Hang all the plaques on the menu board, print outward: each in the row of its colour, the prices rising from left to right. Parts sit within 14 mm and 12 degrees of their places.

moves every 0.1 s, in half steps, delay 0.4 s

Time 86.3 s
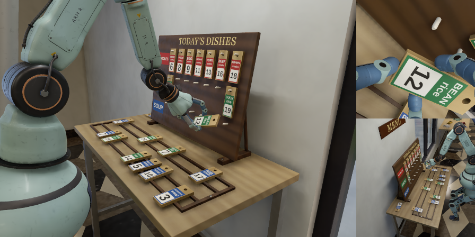C517 R521570476564569535571466438048t500471645i529517646m471516646e457448430

R479478587465464435500
R486482583468472436500
R497490564475482450500
R505498538486492467500
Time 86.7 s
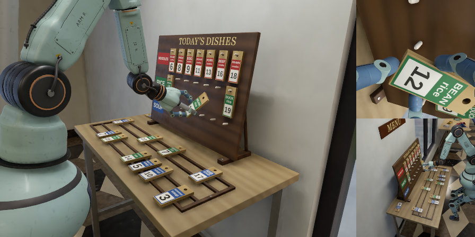C517 R514564495573549547563426479048t500471646i529517646m471516646e454451439

R507500514494498483500
hold
R500500500
R500500500
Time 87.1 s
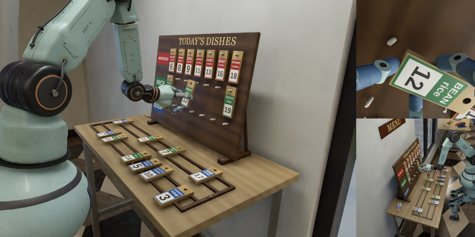C517 R511559512579528554526404510048t500471645i529517646m471517646e454460452

R503500501
R509502504502500499500t500509497i478493492m522493492
R516504510504500498500
R521506514
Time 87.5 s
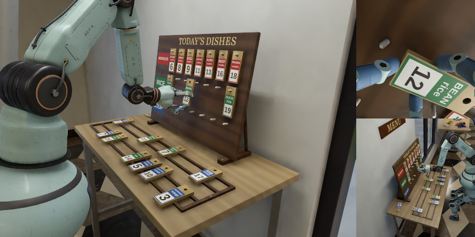C517 R512559514581523554519403513048t500471645i529517646m471517646e454462454

R523504515
R521504514
R518504513
R511502508
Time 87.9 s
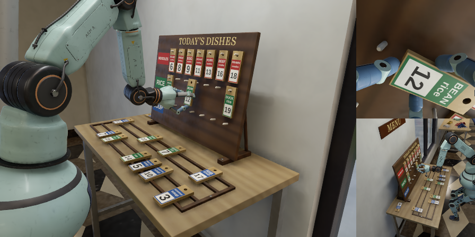C517 R514560515581522554518402512048t500471645i529517646m471517646e455463455

hold
hold
hold
hold
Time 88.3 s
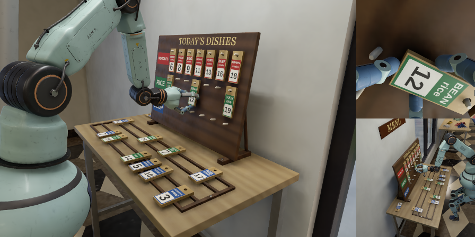C517 R518561518581522554518402512048t500471645i529517646m471517646e457466456

Rt500504499i489497497m512497497
R499498498t500501500i499500500m501500500
R496498497t500498500i502501500m498501500
R494498496t500496500i503502500m497502500
R483498488t500487500i508505500m491505500
R470496479501498506500t500480501i515509500m484509500
R452498475499492525500t500484501i511506500m489506500
R438504475497486547500i506503500
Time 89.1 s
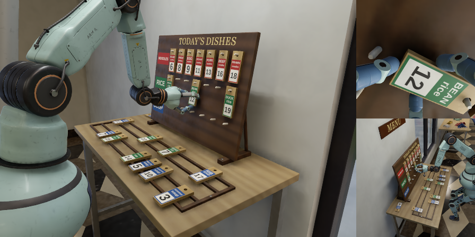C517 R519560518581522554518402512050t500470646i530518646m470518647e457465456

R432512480494484555500m499500500
R431522488492484555500
R431532497488486555500
R434536502484488553500
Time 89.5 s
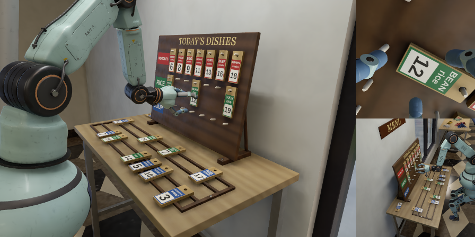C517 R512560515578528556526404512081t500453647i542525647m457525647e455461452

R434540506479490551500
R436544510473490549500
R438548511469490545500
R440552514466492539500
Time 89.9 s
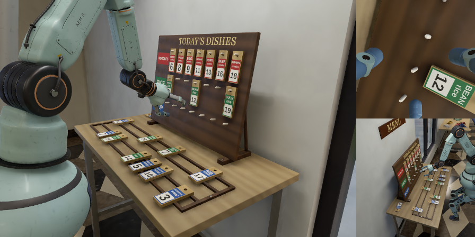C517 R496565512554558561559422521084t500450647i543525647m456525647e450450440

R445550516464494531500
R454546514463494525500
R454548516461496520500
R454560516454496516500
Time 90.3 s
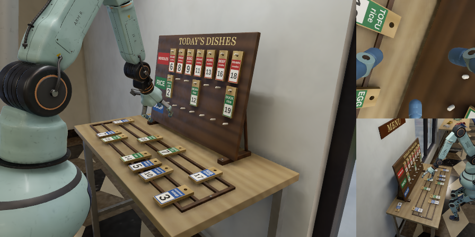C517 R481575513525582551580453538084t500450647i543525647m456525647e449449440

R461562515454498512500
R478548509465500506500
R490530503477500503500
R497514499
